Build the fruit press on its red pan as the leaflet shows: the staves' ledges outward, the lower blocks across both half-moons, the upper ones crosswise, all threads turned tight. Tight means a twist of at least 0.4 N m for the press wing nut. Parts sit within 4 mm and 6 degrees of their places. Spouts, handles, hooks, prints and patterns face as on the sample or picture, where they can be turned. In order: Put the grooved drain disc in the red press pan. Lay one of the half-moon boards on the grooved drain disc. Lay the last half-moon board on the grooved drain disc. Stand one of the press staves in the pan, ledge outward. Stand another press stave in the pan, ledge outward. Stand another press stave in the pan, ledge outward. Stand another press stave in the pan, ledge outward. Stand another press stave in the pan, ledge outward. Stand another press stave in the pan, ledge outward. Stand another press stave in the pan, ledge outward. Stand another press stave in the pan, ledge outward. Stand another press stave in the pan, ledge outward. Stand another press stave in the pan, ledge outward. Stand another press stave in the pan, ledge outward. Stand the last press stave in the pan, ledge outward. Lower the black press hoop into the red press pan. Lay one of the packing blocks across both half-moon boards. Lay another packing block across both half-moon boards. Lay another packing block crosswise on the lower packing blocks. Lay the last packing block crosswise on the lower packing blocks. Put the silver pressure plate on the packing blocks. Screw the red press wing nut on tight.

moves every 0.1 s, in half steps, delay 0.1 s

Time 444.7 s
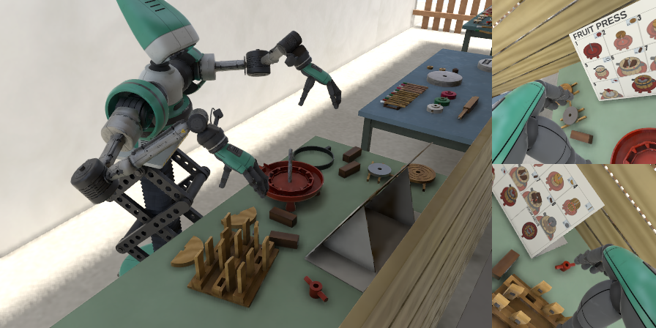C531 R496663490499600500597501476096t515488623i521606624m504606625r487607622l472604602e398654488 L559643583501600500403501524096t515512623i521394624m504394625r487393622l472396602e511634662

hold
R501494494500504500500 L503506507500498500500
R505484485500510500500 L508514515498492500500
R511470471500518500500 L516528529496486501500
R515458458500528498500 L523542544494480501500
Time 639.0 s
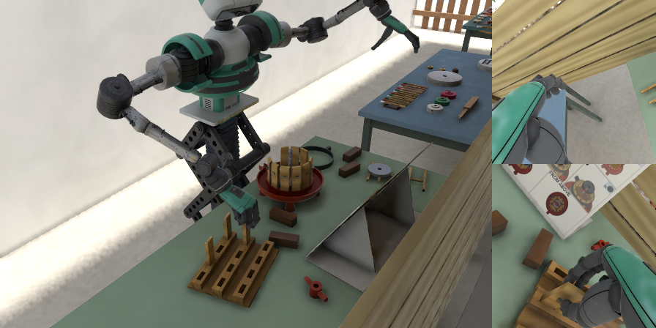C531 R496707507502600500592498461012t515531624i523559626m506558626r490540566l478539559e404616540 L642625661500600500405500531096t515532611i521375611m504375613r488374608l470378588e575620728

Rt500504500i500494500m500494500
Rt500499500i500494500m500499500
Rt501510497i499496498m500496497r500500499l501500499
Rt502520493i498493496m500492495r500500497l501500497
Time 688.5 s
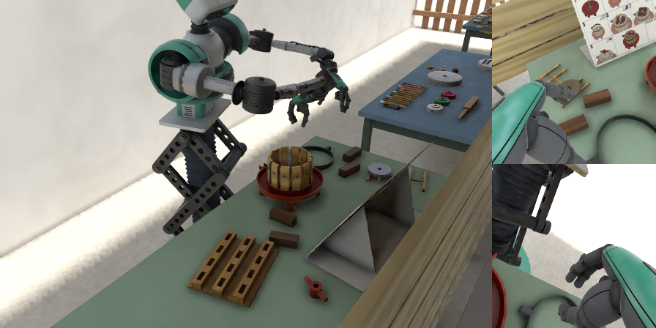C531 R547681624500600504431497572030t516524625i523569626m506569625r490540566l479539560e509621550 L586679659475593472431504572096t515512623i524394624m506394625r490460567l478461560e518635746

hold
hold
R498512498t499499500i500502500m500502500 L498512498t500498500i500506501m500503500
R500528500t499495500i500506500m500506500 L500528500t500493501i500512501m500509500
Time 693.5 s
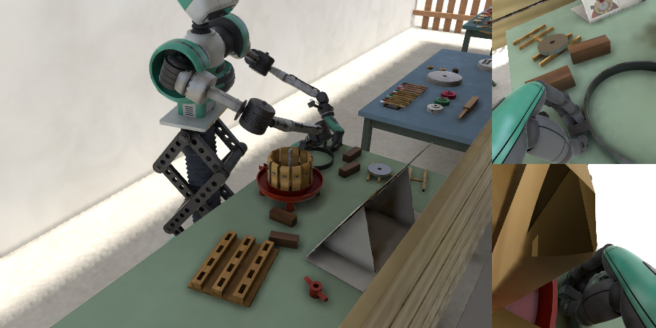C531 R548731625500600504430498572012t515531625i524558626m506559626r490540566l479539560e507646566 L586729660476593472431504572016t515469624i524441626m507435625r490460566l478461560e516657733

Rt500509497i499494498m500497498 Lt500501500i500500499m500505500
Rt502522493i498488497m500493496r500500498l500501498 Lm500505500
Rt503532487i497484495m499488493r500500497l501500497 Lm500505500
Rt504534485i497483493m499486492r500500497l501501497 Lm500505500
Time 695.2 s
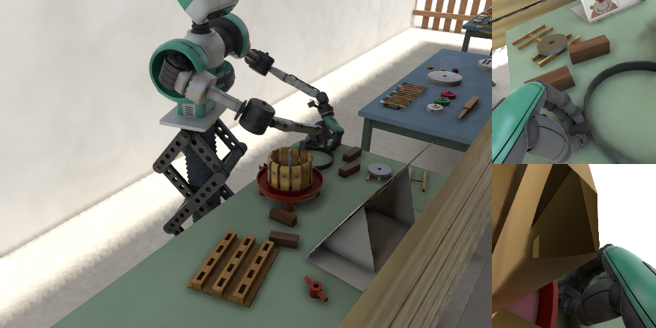C531 R548731625500600504430498572009t516533625i526556626m505557625r490541557l478542551e507646566 L586729660476593472431504572009t515467624i523443625m505444625r490460559l479461554e516657733

R502502502
Lr500499499l500499499
hold
hold
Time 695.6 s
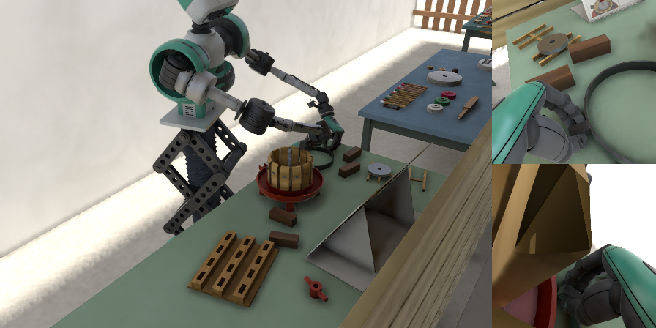C531 R548731625500600503430498572009t516533625i526556626m505557625r490542556l478542551e507646566 L586729660476593472431504572009t516467624i524443625m507444625r490459557l478459552e516657733

R500486500e506486491 L500486500r499499499l500499499
R500466500 L500468500
R500444498i495483492r500501500 L501444496t502474489i498511495m498513493r500499499
R495428493 L497428491t501480493i498509497m499510496r500499499
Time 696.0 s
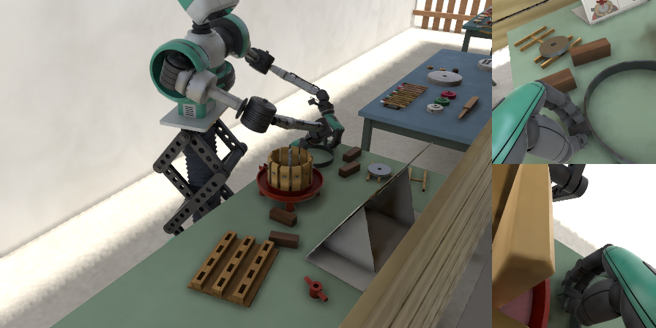C531 R548725625500600503430498572009t516533625i526556626m505557625r490542556l478542551e508643563 L586724660476593473431503572009t515467624i524443625m506444625r490458556l478458551e516654736

R488416484 L491414480t502477491i498510496m499512494
R484406473e494448438 L486406471t502474489i498512495m499514493e508456524
R480400462e489442433 L482400463t503471488i497514494m499515492
R479398456e482444434 L481396456m499515492
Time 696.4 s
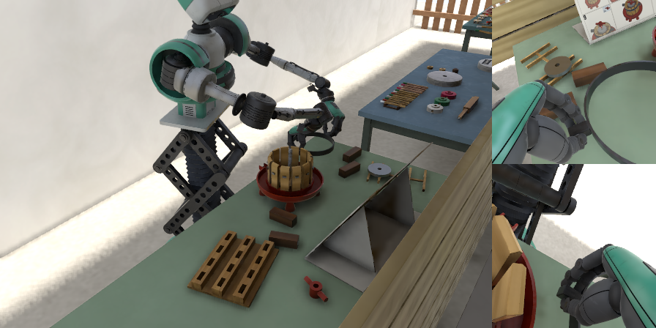C531 R545706620501600504430498572008t516533625i526556625m505557625r490543556l478542551e507632550 L584705655476593473431504572009t515467624i523443625m506443625r490457555l478458551e517645741

R475398453500500502500e476450437 L479396454498502502500
R474400451e470452438 L478400450
R465416440500500502500e460456435 L472414437
R460434425500502502500e448464431 L464430423500502500500
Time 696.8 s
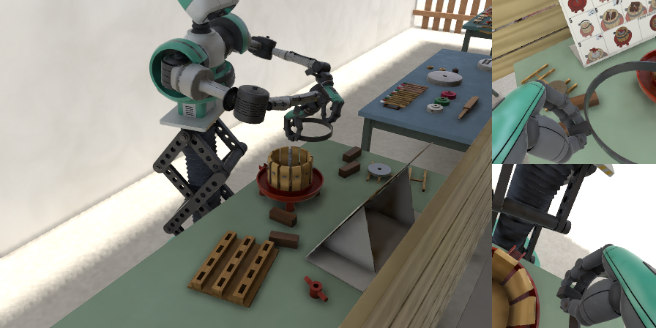C531 R540687610501600504431498572008t516532625i526556625m505556625r490543556l478542551e501622537 L578685644476593472431504573009t515467624i522443625m506443625r490457555l478458551e520641741

R454450411t503534485i494482492m500488494e437472429 L458446410
R451460405e428478432 L455458404
R449468403e423482437 L453466401500502500500
R449474403500500502500i490482492e420484444 L455470402
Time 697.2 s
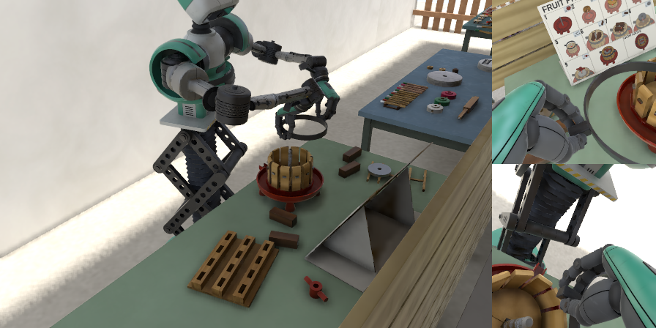C531 R530677591501600504432498573008t516532625i530554625m506556625r490543556l478542551e486617522 L569676625475593473432504574009t515467624i522443625m506444625r490457555l478458551e527647731

R450502407e424496455 L457500404500502500500
R453532413500500502500e429508464 L460530410
R460550425e439514474 L462550421
R468548434t505535484m500489494e452512482 L469548432
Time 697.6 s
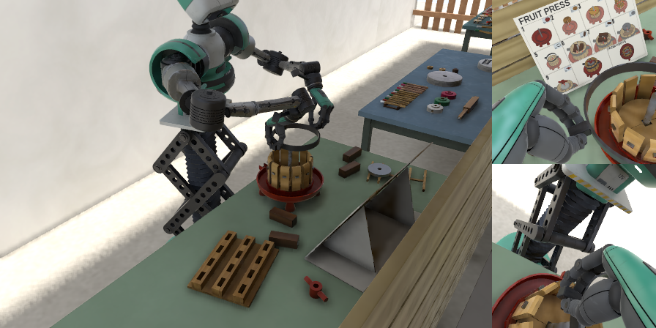C531 R520682573500600504433497574008t515532625i527555626m506556625r490543556l478542551e470618514 L560680607475593473433503574009t515467624i522443625m506444625r490457555l478458551e531655718

R475536451500500500500e463506488 L478536450t502472488
R483524469 L485526467500502500500
R492510487498500500500i492480491m499490495 L494512485
hold
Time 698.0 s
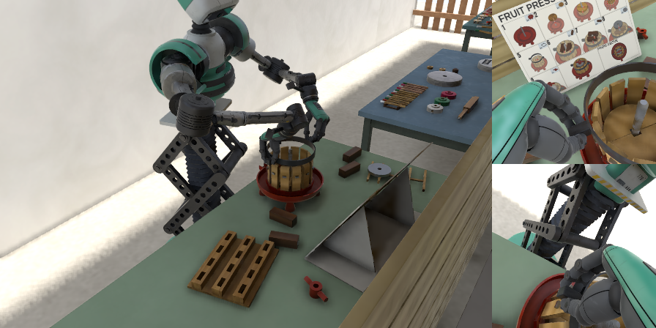C531 R517688565501600504433497574008t515532625i526556626m507556625r490543556l478542551e465619512 L556685599474593473434503575009t515467624i522443625m506444625r490457555l478458551e531659711

hold
Rt507534485i497481491m499488494 L500500500
R500498500
hold
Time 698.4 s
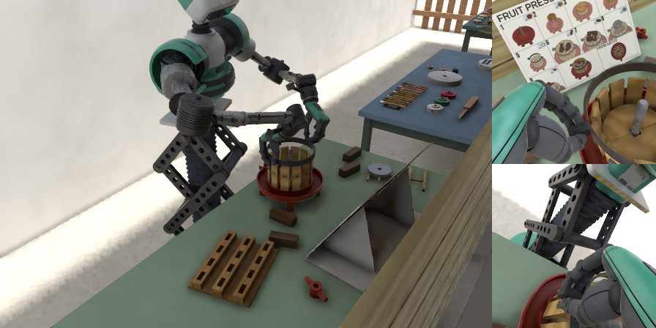C531 R517688565500600503433498574008t516532625i528555626m507556625r490543556l478542551e465619512 L556685599474593473434503575009t515467624i522443625m506444625r490457555l478458551e531659711

R496504499t503535484i489479489m499490495 L500502502
R496510501498500502500 L499510504498500500500
R496518501t504535484i491480490 L499518504
R498520502i495481491 L500522502498500502500
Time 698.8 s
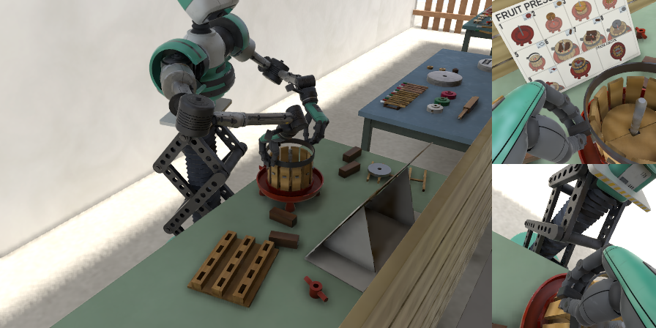C531 R516690565500600503433498574008t515533625i523556626m507556625r490543556l478542551e465620512 L556687599474593472434504575009t515467624i522443625m506444625r490457555l478458551e530660712

R498520502 L500522500
R500520500 L500524500
R500522500 L500522500
R500522500i492480490 L500522502
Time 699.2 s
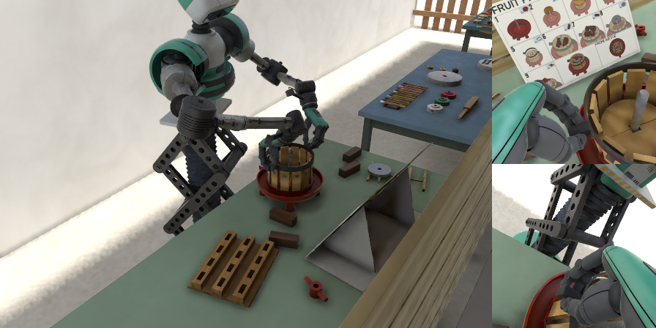C531 R516694565500600503433498574008t516532625i527555626m507556625r490543556l478542551e466621513 L556692599474592472434504575009t515467624i522443625m506444625r490457555l478458551e529661712

R498520500 L500522502t501472488
R498518500 L500520500
R498514500 L500514500
Rt506535484i492479490m499490495
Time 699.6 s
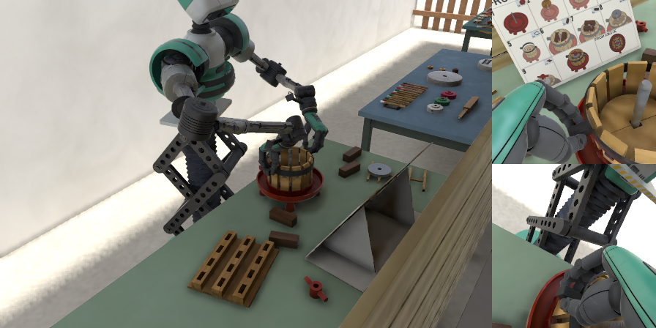C531 R516698565500600503433498575008t516532625i528555625m507556625r490543556l478542551e467623513 L556696599474592472434504575009t515467624i522443625m506444625r490457555l478458551e528662712

hold
hold
R500500500i498482492
Rt503518494i500491497m499495498 Lt500485495i500507497m500508496
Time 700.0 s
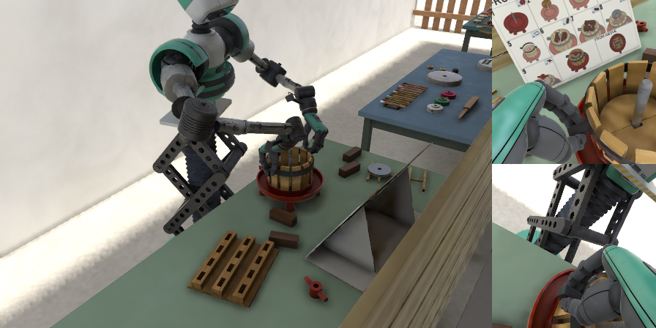C531 R516698565500600503433498574008t516533625i522556626m507557625r490543556l478542551e467623513 L556696599474592471434504575009t514467624i522443625m506444625r490457555l478458551e528662712

Rt499500500i500499500m500499500 L500504502t499500500i500501500m500501500
Rt499499500i498501500m500501500 Lt500501500i500499500m500499500
Rt500499500i499501500m500501500 Lt500501500i499498500m500498500
Rt500499499i499502499m500502499 Lt500501500i499498500m500498500
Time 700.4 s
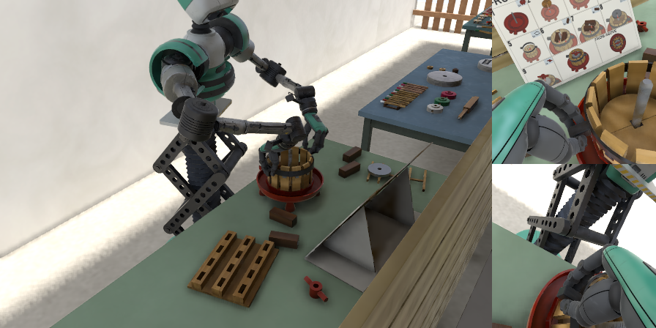C531 R516698565500600503433498574012t515530625i522558626m507558625r490543556l478542551e467623513 L556696599474592471434504575012t515469624i522442625m506442625r490457555l478458551e528662712

Rt500498500i499503500m500503500 Lt500502500i500497500m500498500
Rt500494499i500510499m500508500r500499502l500499503 Lt500508500i501491500m500490500r500501504l500501503
R500500500t500492500i501512500m500511501r500498506 Li501491500m500489500
Rt500495500i502509500m499508500r500499505l501498506 Lt500505500i501493500r500502507l501502506
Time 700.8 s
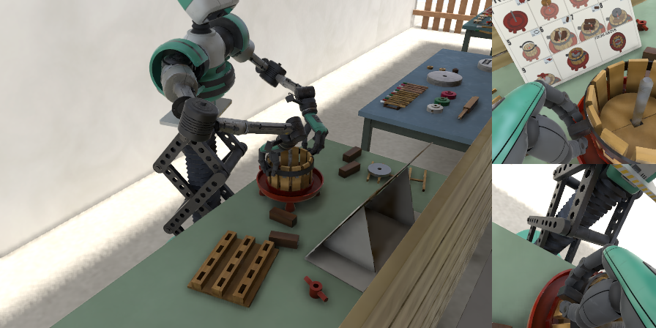C531 R516698565500600503433498574022t515527625i521564625m507564625r490542557l478541552e467623513 L556697599474592472434504575023t515474624i522435625m506435625r490458558l478459552e527662712

Rt500498500l500499504 Lr500501504l501501503
Rm499501500r500500502l500500503 Li501498500r500500502l500500503
Rr500500502l500500502 Lr500500502l500500502
Rr500500502
Rr500500502 Lr500500502
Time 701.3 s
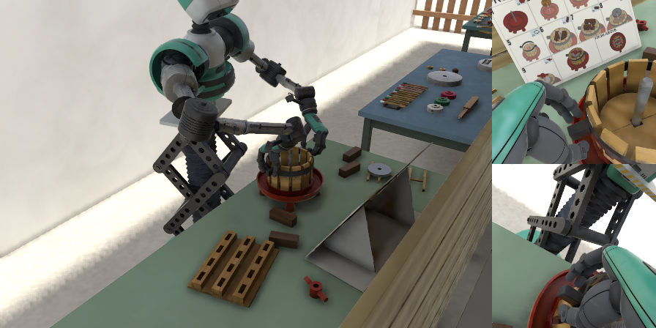C531 R516699565500600503433498574032t515523624i523571626m506570625r490541564l478540558e467623513 L556697599474592472434504575032t514477624i524430625m506430625r490459564l478460558e527662712

Rr500500502l501500501 Lr500500502l501500501
hold
Rr500499501
R500494500r500499501l500499501 Ll500501501
R500482500
R500466500
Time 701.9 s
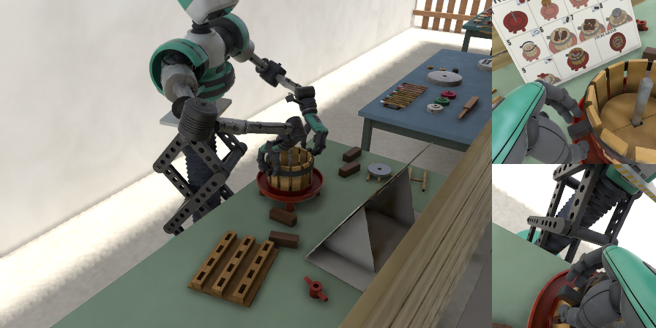C531 R516698565500600503433498574032t515523624i523571626m506570625r490540566l479539559e467623513 L556697599474592472434504575032t514477624i524430625m506430625r490459566l479461559e527662712

R500450500
R498442502e493476495
R498440500
R500448500
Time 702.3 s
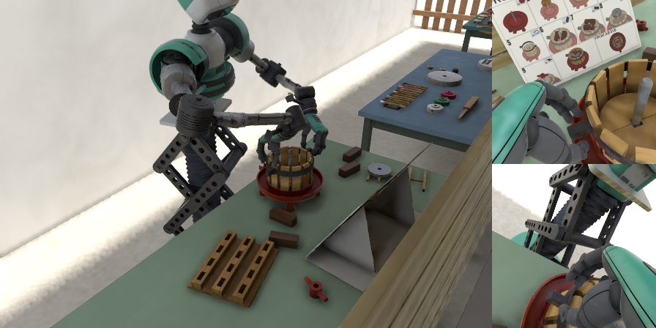C531 R516686565500600503433498574032t515523624i523571626m506570625r490540566l478539560e465618512 L556697599474592472434504575032t514477624i524430625m506430625r490459566l478461560e528663712

R502460500
R500478502
R500490500
hold
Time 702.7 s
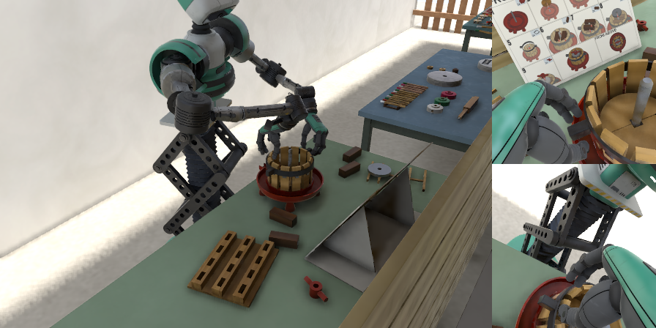C531 R516680565500600503433498574032t515523624i523571626m506570625r490540566l478539560e464617512 L556697599474592472434504575032t514477624i524430625m506430625r490459566l478461560e528663712

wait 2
Rt500499500i500502500
Rt500492502i499510502m499491494
Rt500479501i496523501m499478478
Rt500471499i495529498m500474459
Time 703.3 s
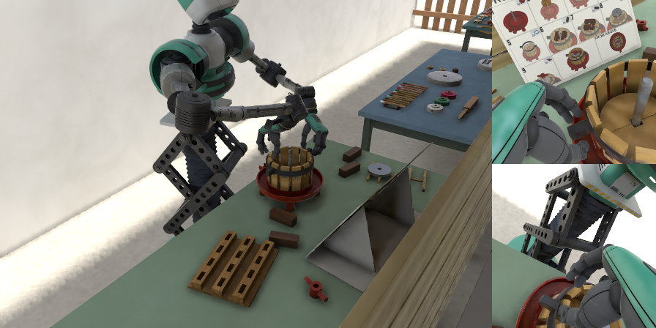C531 R516680565500600503433498574037t515518626i523577627m506564622r490540566l478539560e464617512 L556697599474592472434504575032t514477624i524430625m506430625r490459566l478461560e528663712

Rt500473497i494524496m500484461
Rm501496474
Ri497505498m501499491
Rm500500495
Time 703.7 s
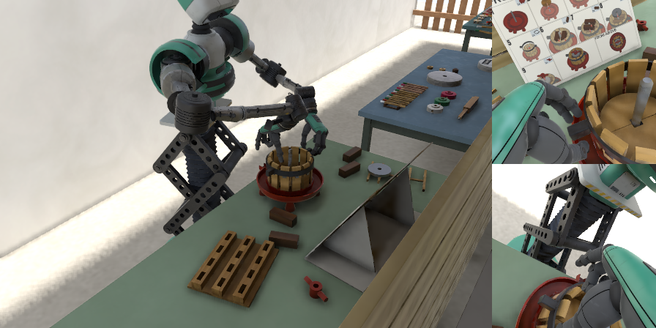C531 R516681565500600503433498574071t515488623i516605624m506543578r490540566l478539560e464617512 L556697599474592472434504575032t514477624i524430625m506430625r490459566l478461560e528663712

Ri499500500
Rt500502501i499492502m500501498 L500498500
R500500498500508500500t500508501i499485502 L500486500
R501502494500516502500t500512501i500483501 L500470500
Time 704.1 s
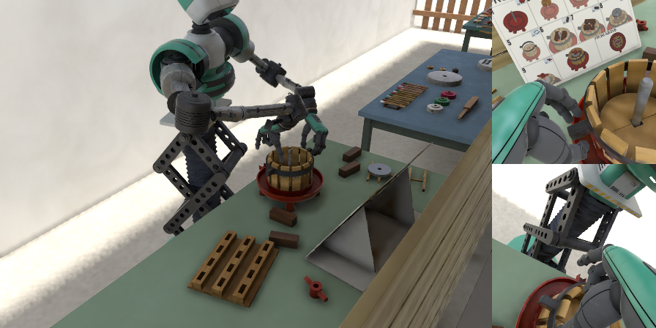C531 R516681565500600503433498575069t515488623i515601625m506543575r490540566l478539560e464617512 L556697599474592472434504575032t514477624i524430625m506430625r490459566l478461560e528662712

R502504486500528502500t500514501i500488500 L500454500
R503506480500538502500i500489500 L500444500
R504508476502548502500i500494500 L504434511502496498500
R506510477502554502500t500503498i500495500 L512432526502494498500
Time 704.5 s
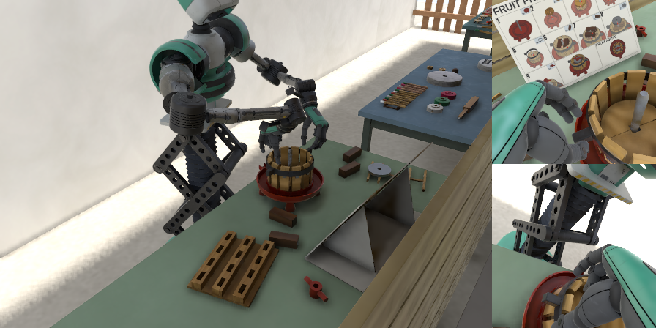C531 R517681563499600502448498585046t515504626i515585625m506544575r490540566l478539560e459617511 L556689599474592472434504575032t514477624i524430625m506430625r490459566l478461560e530661712

R506510475502556500500t500508499i500497500 L524440553505488497500
R506508475500556500500t500501500i500497500e444490493 L534450575507484495500
R506508475500556502500t500510500i501487499m500500498r500500498l501500499 L540456588507480495500e494456564
R506508475502556502500t500503500i501500500m500500499r500500501l501500500 L542458590507480495500e487452565
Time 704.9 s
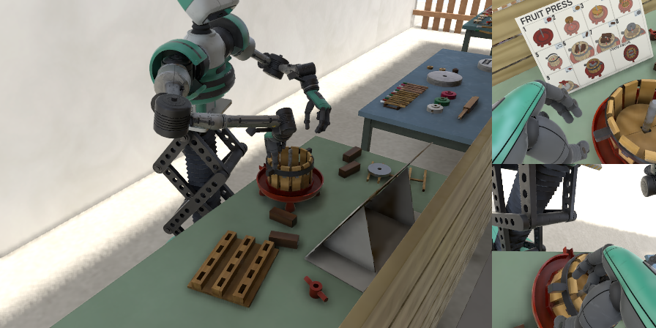C531 R518684557499600503490496599038t515508624i515579625m506544575r490540566l478539560e447616509 L562675611480594473427504568032t514477624i524430625m506430625r490459566l478461560e531653722

R506510473502558500500t500504500i500503500r500500501 L542460592509478495500e484450562
R504512472502558500500t500501500m500500501r500500501 L540462590509478495500
R504514472502556500500 L542462590509480495500
R504514472502556500500 L542460590511480496500
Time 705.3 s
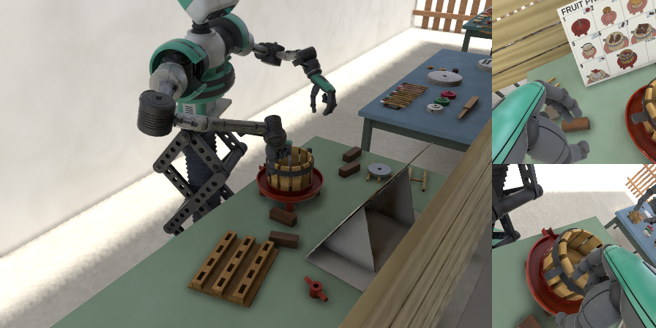C531 R520686552499600505531495595033t515513624i515579625m506544574r490540566l479539560e436616509 L571667630487596475417504556032t514477624i524430625m506430625r490459566l478461560e527642735

R506516473502556500500 L542460592511478496500
R506516475502556498500 L542460590509478497500
R504518472502556498500 L544460590509480497500
R504520472502558500500 L544460590511480498500
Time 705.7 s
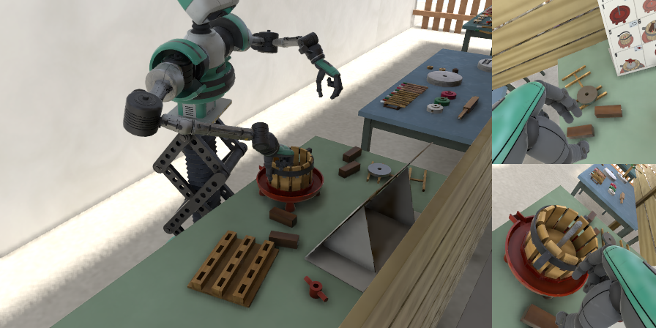C531 R521690546502600507566494575033t515514624i515579625m506544574r490540566l479539560e428616511 L580659649493598480410503543032t514477624i524430625m506430625r490459566l478461560e521631744

R504522472502558500500 L542460590511478498500
R504522472500556500500 L542460590511478498500
R503522472500556500500 L544460590511478498500
R503522472502558498500 L542460590511480498500
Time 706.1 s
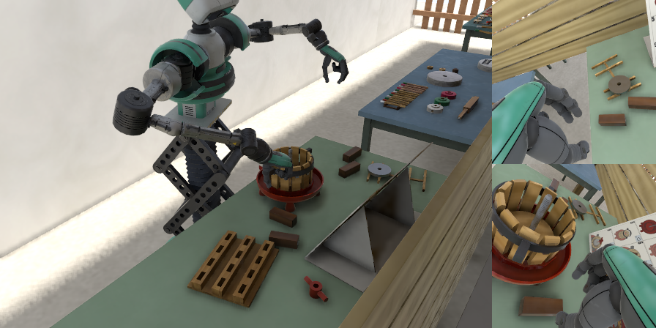C531 R522694541504600506588494547033t515514624i515579625m506544574r490540566l479539560e424616512 L587652666497599485405502530032t514477624i524430625m506430625r490459566l478461560e517623749

R503522472502558498500 L542460590511480498500
R504520474500558498500 L542462590510480500500
R504520474500558498500 L544462588510478500500
R506520473500558498500 L542462588510478500500
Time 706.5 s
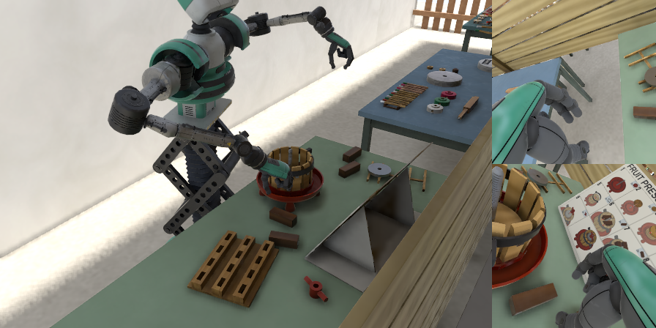C531 R523699535507600505600493503033t515514624i515579625m506544574r490540566l479539560e422616512 L597643687500600493401501514032t514477624i524430625m506430625r490459566l478461560e514617752

R506520473500558498500 L538466579510480500500
R506520473501558496500 L533470568508484499500
R504522474501558496500 L525478549506488501500
R506522475501558496500 L517486533506492501500
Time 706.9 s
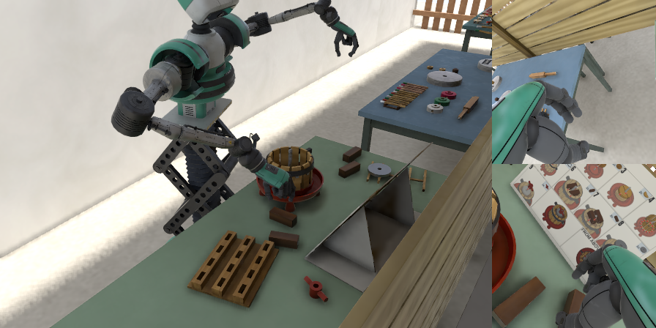C531 R524703529510599502593491463033t515514624i515579625m506544574r490540566l479539560e426617511 L605636703501600498400501501032t514477624i524430625m506430625r490459566l478461560e516618751

R506520475501558496500 L508494515
R506520477500558498500 L503496507
R506520477498558498500e562516494
R506522479498558498500e566514494
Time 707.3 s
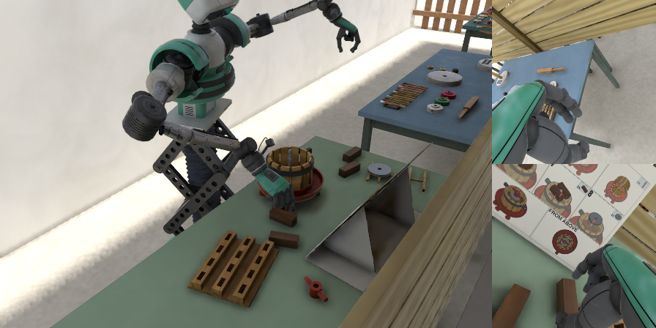C531 R525708524512599498570490429033t515514624i515579625m506544574r490540566l479539560e436621510 L607634706500600500400500498032t514477624i524430625m506430625r490459566l478461560e517618750

R508520477498558498500
R506522479500558498500
R507522479500556498500
R508522477500556500500
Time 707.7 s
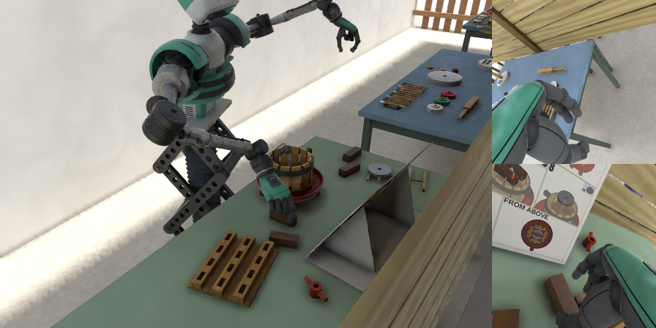C531 R526712519512599492535488407033t515514624i515579625m506544574r490540566l479539560e449625510 L607634706500600500400500498032t514477624i524430625m506430625r490459566l478461560e517618750

R508522477498558500500
R507520479498556500500
R507520481498550500500e552516515
R507516483498544500500
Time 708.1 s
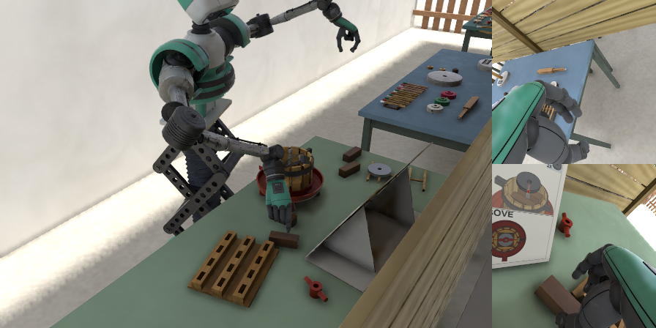C531 R527716515509599488500488401033t515514624i515579625m506544574r490540566l479539560e458629512 L607634706500600500400500498032t514477624i524430625m506430625r490459566l478461560e517618750

R506512487498534500500 L500500500
R503508492500524500500
R501504494500512500500
hold
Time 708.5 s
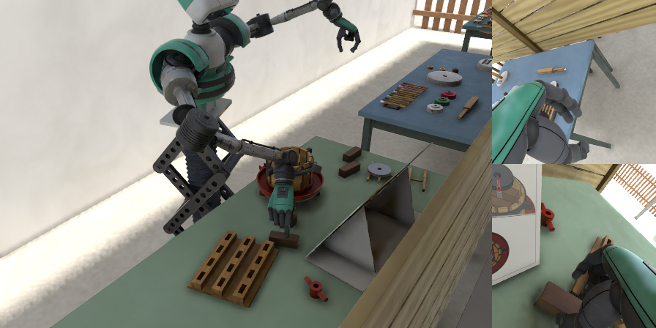C531 R529719512506599485475487404033t515514624i515579625m506544574r490540566l479539560e466632515 L607635706500600500400500498032t514477624i524430625m506430625r490459566l478461560e517618750

hold
hold
R500508502
R502518502
R502526500
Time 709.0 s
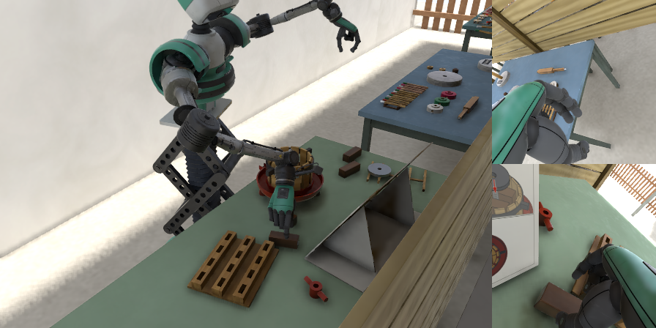C531 R529720512506599484473486405033t515514624i515579625m506544574r490540566l479539560e467633515 L607634706500600500400500498032t514477624i524430625m506430625r490459566l478461560e517618750

R502528500
R500526500
R500520500
R500510500
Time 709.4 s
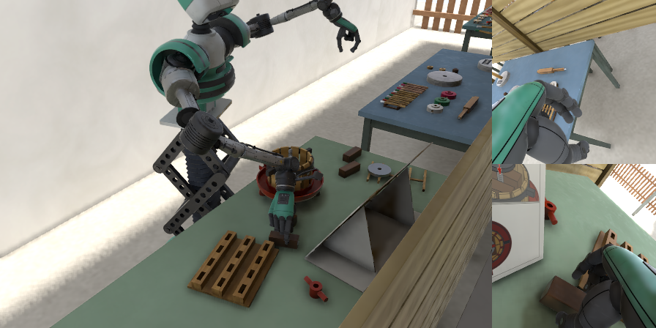C531 R529726512506599484473486405033t515514624i515579625m506544574r490540566l479539560e468635517 L607635706500600500400500498032t514477624i524430625m506430625r490459566l478461560e517618750

R500504500
hold
hold
Rt500504500i500497500
Rt500509500i500492500
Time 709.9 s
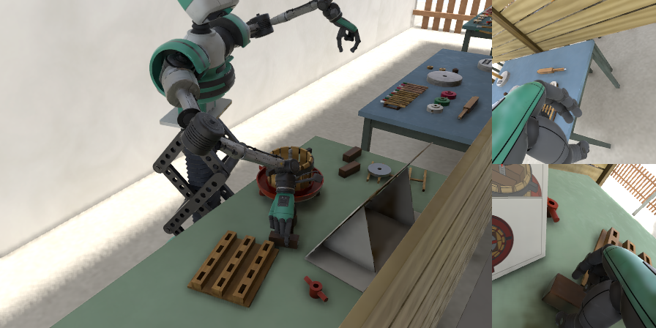C531 R529727512506599484473487405032t515514624i515579625m506544574r490540566l479539560e468636517 L607635706500600500400500498032t514477624i524430625m506430625r490459566l478461560e517618750

Rt500512500i500488500
Rt500512500i500488500
Rt500501500i500497500
Rt501504499i501495499m500500499r500500499l500500499
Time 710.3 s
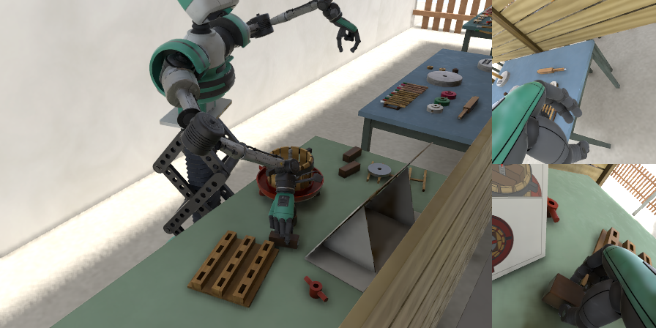C531 R529727512506599484473486405017t515524625i515570626m506543574r490540566l479539560e468636517 L607635706500600500400500498032t514477624i524430625m506430625r490459566l478461560e517618750

Rt501509497i501491497m500500497r500500497l500500498
Rt501513497i501488497l500500497
Ri501489497m500500497r500500497
Rt501513497i502488497m500500497r500500497l501501497
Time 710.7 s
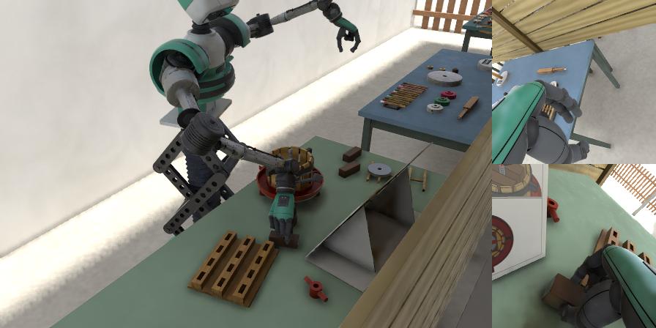C531 R529727512506599484473487405016t515525624i515568625m506544571r490540563l479539557e468636517 L607635706500600500400500498032t514477624i524430625m506430625r490459566l478461560e517618750

R500496500m500500497r500500497
R500482500m500500497r500500497l501501498
R502466500m500500497r500500497l500500498
R511448506500492500500e492472489
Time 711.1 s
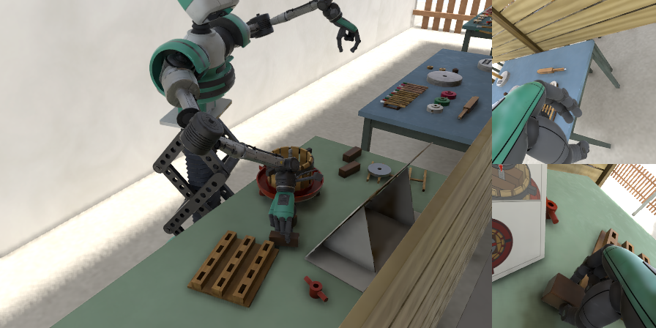C531 R529724511506599484473487405016t515525624i516568625m506544567r490540560l479540554e467634516 L607635706500600500400500498032t514477624i524430625m506430625r490459566l478461560e517618750

R526438514500482500500m500500497r500501497l500500498
R554448527500466500500
R578464541500452500500
R589476549500444500500m500501498r499501499l500501499
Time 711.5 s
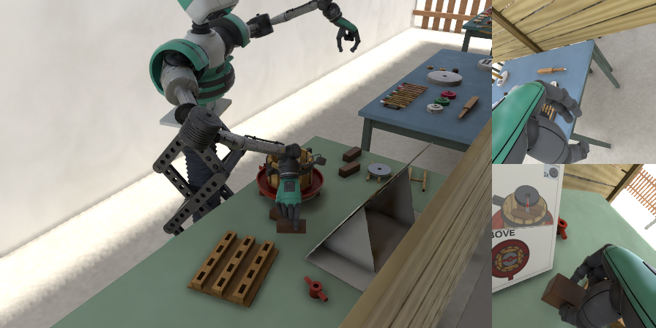C531 R539714517509599486495487401016t515525624i516568625m506544564r490541557l479540552e469630515 L607634706500600500400500498032t514477624i524430625m506430625r490459566l478461560e517618750

R589476551500442498500e529486509
R583474552500442498500
R575470553500442498500r500502499l500501499
R562466553500442498500
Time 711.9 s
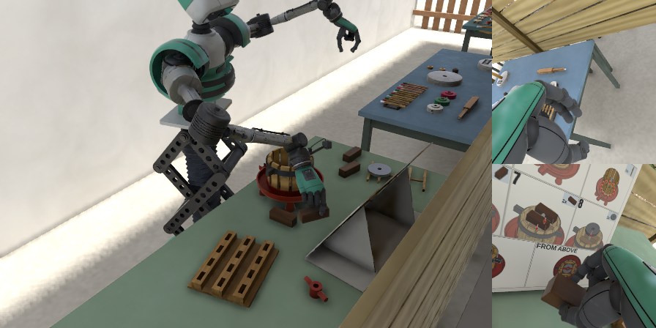C531 R557709528514599491535487407016t515525624i516568625m506545563r490542556l478541551e474627517 L607635706500600500400500498032t514477624i524430625m506430625r490459566l478461560e517618750

R554460555500442498500
R543456558500442498500e497474493
R533454558500442500500e495472493
R523452558500442500500e487472490
